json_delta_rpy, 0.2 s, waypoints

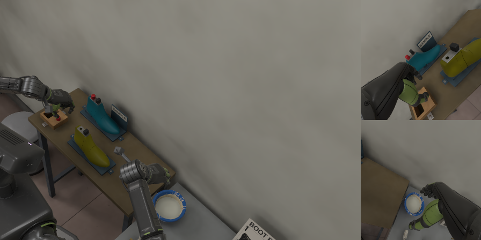R 440 -177 189, -1 0 -100, 100 0 -1, 86, tips 15 -4 124, 21 97 126, 3 97 126, -12 98 122, -28 98 106. L 373 311 111, 0 0 -100, -100 8 0, 24, tips 15 -20 124, 15 -74 125, 7 -44 74, -10 -40 65, -21 -40 59. Camera -80 -638 1419, 50 39 -77, 76 -63 17

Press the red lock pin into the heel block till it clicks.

{"right": {"position": {"x": 0.1, "y": 0.0, "z": 0.0}, "rotation": {"roll": -0.1, "pitch": 0.0, "yaw": 0.0}, "thumb": {"thumb_x": -0.1, "thumb_y": -0.3, "thumb_z": 0.0}, "index": {"index_x": 0.1, "index_y": 0.2, "index_z": -0.1}, "middle": {"middle_x": 0.0, "middle_y": 0.4, "middle_z": -0.1}, "ring": {"ring_x": 0.0, "ring_y": 0.2, "ring_z": 0.0}, "little": {"little_x": 0.1, "little_y": 0.2, "little_z": 0.1}}, "left": {"position": {"x": -5.1, "y": 30.1, "z": -20.5}, "rotation": {"roll": -0.2, "pitch": 0.3, "yaw": -3.8}, "thumb": {"thumb_x": 0.1, "thumb_y": -0.4, "thumb_z": 0.0}, "middle": {"middle_x": 0.0, "middle_y": 0.0, "middle_z": -0.3}, "ring": {"ring_x": 0.0, "ring_y": 0.0, "ring_z": 0.7}, "little": {"little_x": 0.3, "little_y": -0.3, "little_z": -0.1}}}
